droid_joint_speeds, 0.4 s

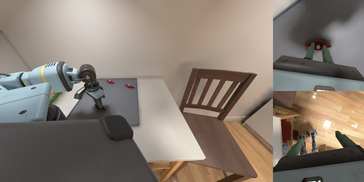R joints 151 58 -76 117 -59 114 -112, 386 -277 276, 0 0 -100, 0 -100 0, 110. L joints 123 127 -92 136 -92 88 28, 214 520 30, 1 0 -100, -33 95 0, 27. Torso joints 294. Base. Head 57 37. Camera 195 73 429, 43 67 -60, 84 -54 0

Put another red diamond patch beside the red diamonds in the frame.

[0.00, 0.00, 0.00, 0.00, 0.00, 0.00, 0.00, 0.00, 0.00, 0.00, -0.01, 0.00, -0.01, -0.01, 0.00, 1.00, 0.000, 0.000, 0.000, 0.000, 0.00, 0.00]
